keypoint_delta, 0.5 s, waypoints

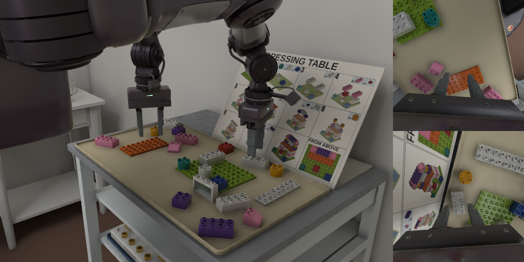R 152 368 856, 0 100 0, -48 0 -88, 42. L -124 353 933, 1 100 0, -98 0 -20, 42. Base. Camera 422, 0 35 94, 100 0 0

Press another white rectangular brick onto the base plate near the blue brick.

R500500500501500502500500502 L387506545524501462473501539 B500500500
